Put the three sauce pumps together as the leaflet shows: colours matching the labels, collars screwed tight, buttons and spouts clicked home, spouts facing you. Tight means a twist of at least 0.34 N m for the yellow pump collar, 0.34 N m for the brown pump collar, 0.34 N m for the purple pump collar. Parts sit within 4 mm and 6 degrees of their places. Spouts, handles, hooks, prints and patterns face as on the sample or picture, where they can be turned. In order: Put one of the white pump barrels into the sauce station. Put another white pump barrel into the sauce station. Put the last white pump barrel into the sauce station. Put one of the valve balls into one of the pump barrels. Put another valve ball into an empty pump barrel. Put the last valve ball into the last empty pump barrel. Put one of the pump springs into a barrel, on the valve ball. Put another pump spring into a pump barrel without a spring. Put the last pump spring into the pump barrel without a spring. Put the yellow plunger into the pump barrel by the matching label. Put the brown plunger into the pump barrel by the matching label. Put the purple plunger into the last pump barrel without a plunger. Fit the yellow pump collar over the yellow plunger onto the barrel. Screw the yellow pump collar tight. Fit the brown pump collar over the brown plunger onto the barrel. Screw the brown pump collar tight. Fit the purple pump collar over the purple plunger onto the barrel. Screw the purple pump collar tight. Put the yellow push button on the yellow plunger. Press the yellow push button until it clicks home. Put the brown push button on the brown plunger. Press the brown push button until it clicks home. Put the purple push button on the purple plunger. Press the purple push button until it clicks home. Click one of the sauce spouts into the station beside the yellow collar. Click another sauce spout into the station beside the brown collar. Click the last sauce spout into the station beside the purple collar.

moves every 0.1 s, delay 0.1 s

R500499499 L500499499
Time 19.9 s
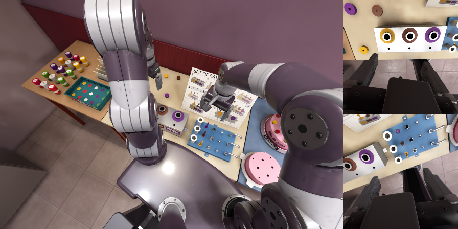C561 R541634327500600500581501441094e548539269 L473632368500600500580501440094e475534313 E536561

E490500
E464501
L501499498 E430501
E401502
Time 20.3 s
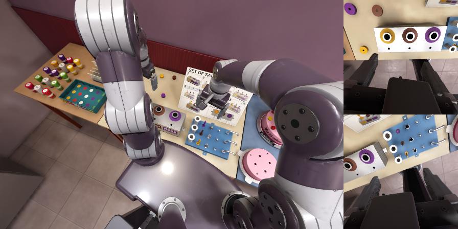C561 R530633332500600500587500451094e544539275 L457632365500600500587500450094e466534310 E529562

E388502
E395502
E422501
hold
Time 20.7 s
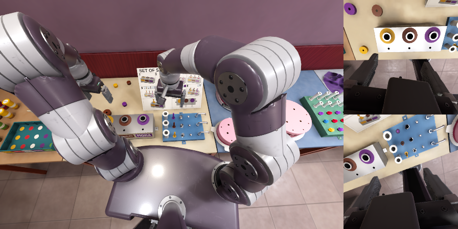C561 R486633337500600500600500492094e523539291 L406632336500600500600500492094e438534290 E504562

hold
hold
hold
hold
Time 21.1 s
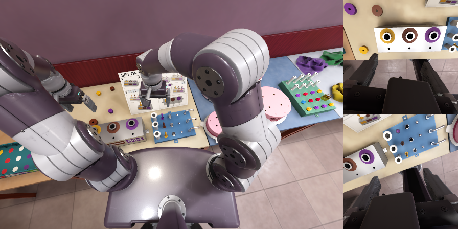C561 R479633336500600500600500499094e519539293 L400632330500600500600500498094e434534286 E500562

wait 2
R516504498500500500475 L500501486
R532509497 L498504472
R545513496 L497506459
R551515496 L496507451
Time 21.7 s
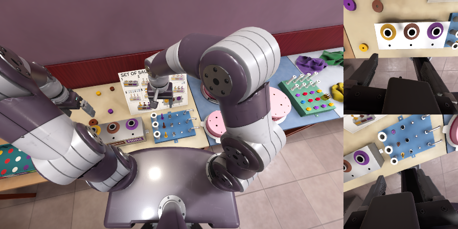C562 R491637336499600500600501499069e525537292 L399634320500600500600500498094e436533281 E500562

R554516496 L494508447
R554516496 L493509447
R554516497 L494511448
R555517497 L495512451
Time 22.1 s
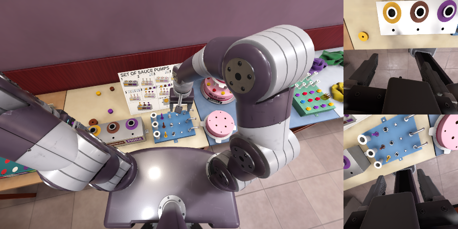C561 R512644335499600500600501499069e533536291 L395638299500600501600500498094e437532274 E500562

R555517497 L496512462
R555516497 L498511474
R554516497 L499507487
R555517498 L500503495
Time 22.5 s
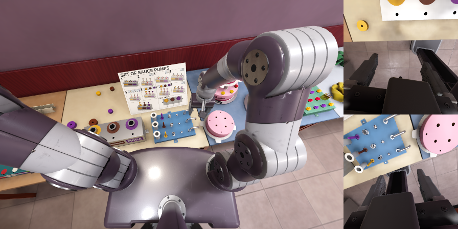C561 R535651334499600500600501499069e541537294 L393643288500600500600500498094e435532272 E500562

R555518498
R554518497
R553519497 L501499500500499500500
R550520497500501499500
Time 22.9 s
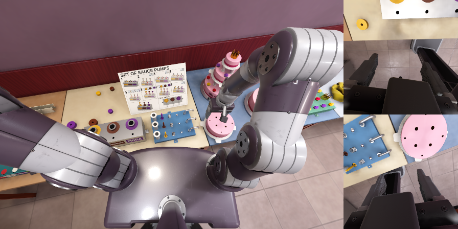C561 R557659332499600500600501499069e551541299 L393643287500600500600500499094e435533272 E500562

R540518498 L500499499
R528515499
R514509500
hold
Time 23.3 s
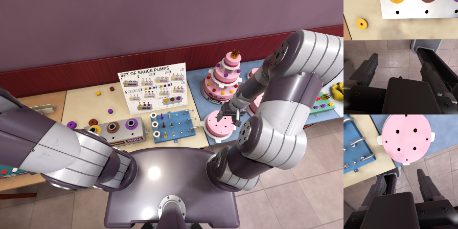C561 R569666332499600500600501498069e559545304 L393643287500600500600500499094e434532272 E500562

R501499500
hold
hold
hold
hold
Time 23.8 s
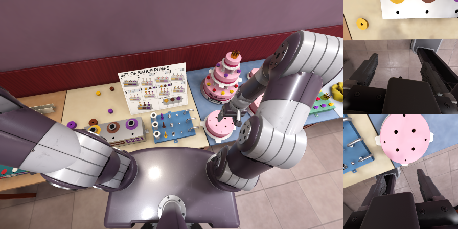C561 R570665332500600500600500498069e559545304 L393643287500600500600500499094e434532272 E500562

hold
L500499499
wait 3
B500503501
B498510504
B496521508
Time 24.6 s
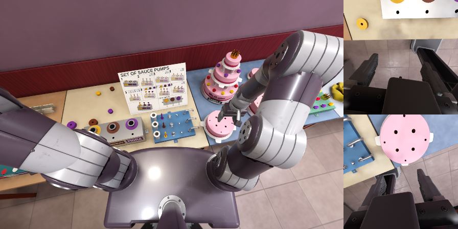C561 R569666332500600500600500498069e557545304 L393643287500600500600500499094e433532271 E500562

B493533513
B491544517
B489553520
B488559522
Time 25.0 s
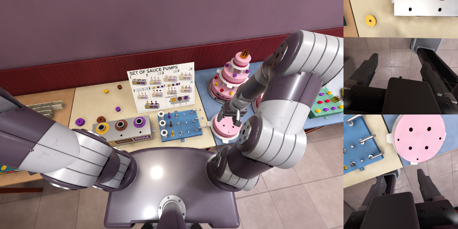C561 R569666332500600500600500498069e554545303 L392643287500600500600500499094e429533270 E500562

B487564524
B487566525
B487566525
B487564525
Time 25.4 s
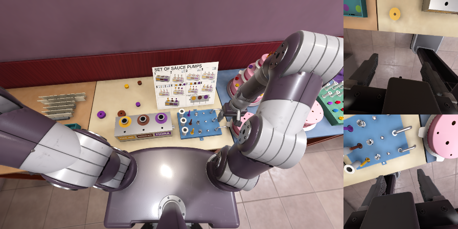C561 R570665332500600500600500498069e555545304 L393643287500600500600500499094e431532270 E500562

B487560523
L502499499 B489554521
B491546518
B493536514
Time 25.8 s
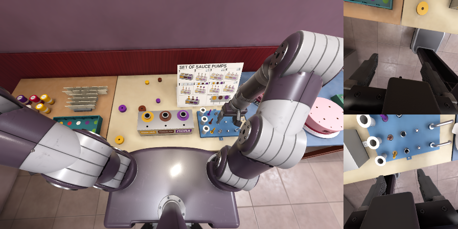C561 R570665332500600500600500498069e558545304 L394643287500600500600500499094e434532271 E500562

B495525510
B497514505
hold
hold
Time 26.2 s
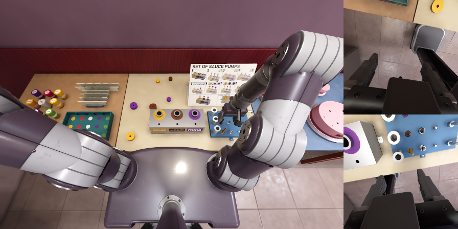C561 R571665332500600500600500498069e561545304 L394643287500600500600500499094e437532272 E500562

hold
hold
hold
hold
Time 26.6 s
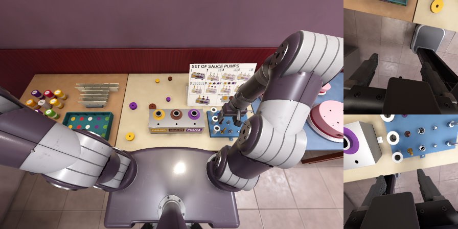C561 R569666332500600500600500498069e559545304 L393643287500600500600500499094e434532272 E500562

hold
hold
hold
R500512501500500500488
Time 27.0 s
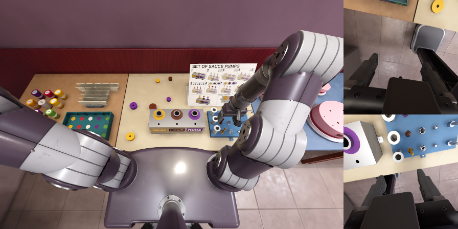C561 R570665332500600500600500498069e559545304 L393643287500600500600500499094e435532272 E500562

R499526502
R498540503500499500500
R497546503
R498540502
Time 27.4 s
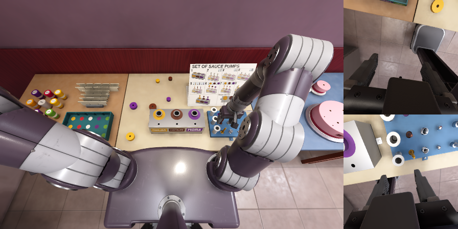C561 R569678333500600500600500499057e563556315 L393643287500600500600500499094e435532272 E500562

R499528501
R499514500
hold
hold
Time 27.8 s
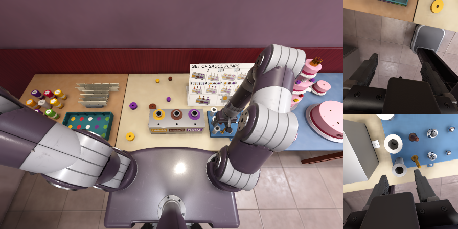C561 R569688334500600500600500499057e564563319 L393643287500600500600500499094e435532271 E500562

hold
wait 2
R501499499
hold
hold
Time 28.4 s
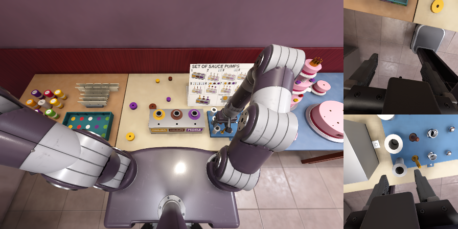C561 R569688333500600500600500499057e564563319 L393643287500600500600500499094e435532272 E500562

hold
R499508499
R497517499
R497521499
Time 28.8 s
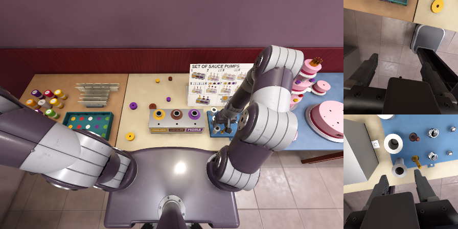C561 R568692333500600500600500499057e564566321 L393643287500600500600500499094e435532272 E500562

R499519499
R500515499
R500511499e501511501 Le500499500
hold
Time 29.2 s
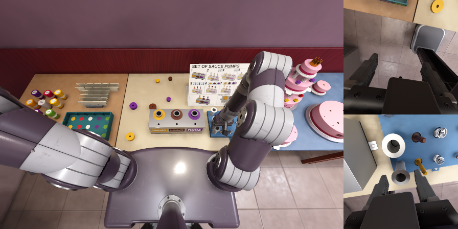C561 R568699333500600500600500499057e565572324 L393643287500600500600500499094e435532271 E500562

hold
hold
R500500500
R500500500500500500479
hold
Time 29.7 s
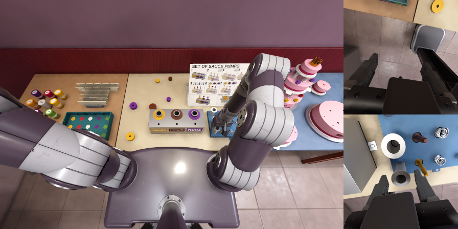C561 R568699333500600500600500499057e565573324 L393643287500600500600500499094e435532272 E500562

hold
hold
R500498499
R500488500500500500496
R500475500e497477494 Le500501500
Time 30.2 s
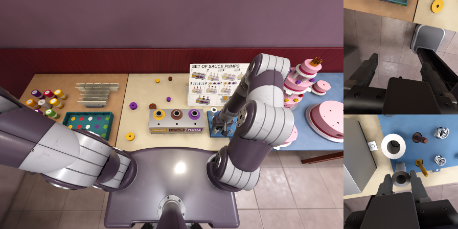C561 R568698333500600500600500499039e564571323 L393643287500600500600500499094e435532272 E500562

R499463500e495466489 Le500501500
R496457500
R487453502
R477453504
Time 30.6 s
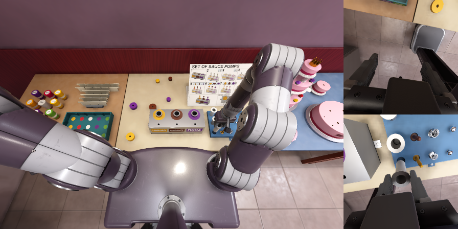C561 R566683334500600501600500499039e560556316 L393643287500600500600500499094e435533272 E500562

R466459507
R457468510
R450478512
R447486513
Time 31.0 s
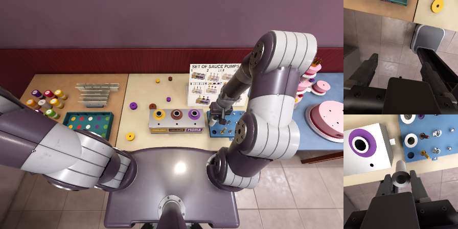C561 R551667338501600500600499499039e547546309 L393643287500600500600500499094e435533272 E500562

R445493513500500501500
R444497513
R444498513
R445498513
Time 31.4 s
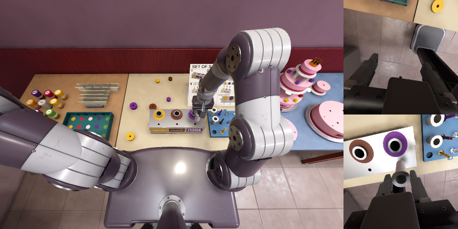C561 R528665343501600500600499499039e534547310 L393643287500600500600500499094e435533272 E500562

R444498513
R445499513
R444499513
R444500513
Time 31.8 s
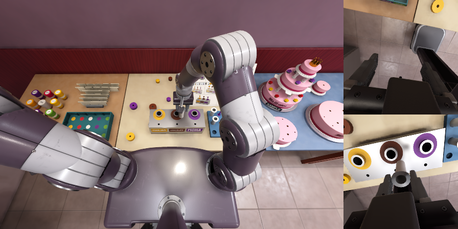C561 R505664349501600500600499499039e521551312 L393643287500600500600500499094e435533272 E500562

R445501513
R447502513501500501500
R458505510
R471506507
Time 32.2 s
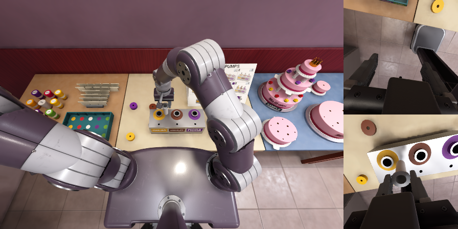C561 R483665354501600500600499499039e510559314 L394643287500600500600500499094e435533271 E500562

R486505503
hold
hold
R501499499
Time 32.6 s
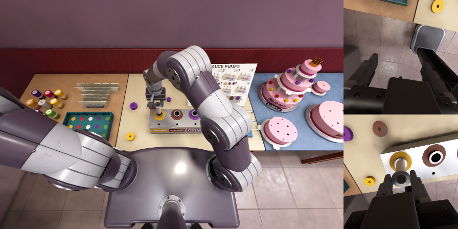C561 R478667356500600500600500499039e508561315 L394643287500600500600500499094e435533271 E500562

hold
R500501497
R500503495
R501505496
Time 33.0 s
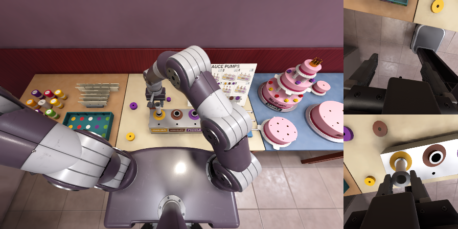C561 R477667355500600500600500499039e508561315 L394643287500600500600500499094e435533271 E500562

R501508498
R501513499
R501517499
R501521499
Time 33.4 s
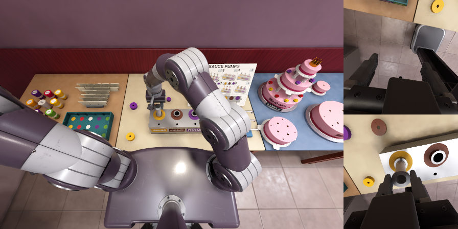C561 R477672355500600500600500499039e506565317 L394643287500600500600500499094e435533272 E500562

R501524499
R501526499
R501526499
R501522499
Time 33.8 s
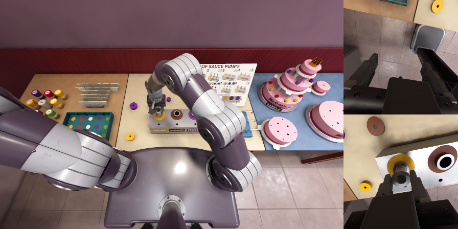C561 R477683355500600500600500499039e504572320 L394643287500600500600500499094e435533271 E500562

R501516499
hold
R501501499
R501500499
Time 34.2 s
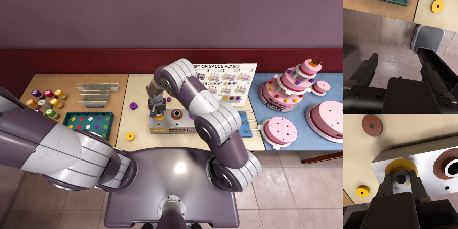C561 R477688355500600500600500499039e503575321 L394643287500600500600500499094e435533271 E500562

hold
R501500499500500500510
R501500499500500500509
hold
hold
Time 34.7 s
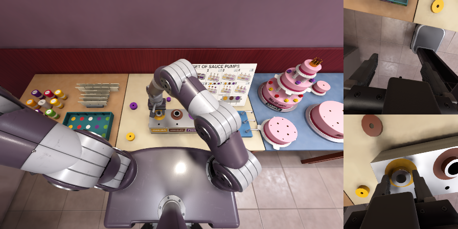C561 R477689355500600500600500499048e503575321 L394643287500600500600500499094e435533271 E500562

R502497499500500500509
R508489499
R517482499
R533482498
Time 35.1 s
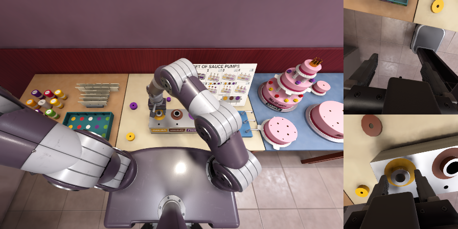C561 R479686355500600500600500499057e505571320 L394643287500600500600500499094e436533271 E500562

R548488496
R556494496
R557498497
R557500497500500500500
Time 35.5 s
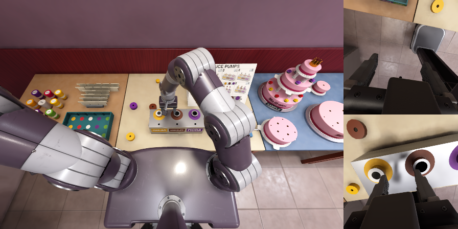C561 R499682354500600501600500499057e518564321 L394643287500600500600500499094e435533272 E500562

R557502496
R557503496
R557503496
R558503496
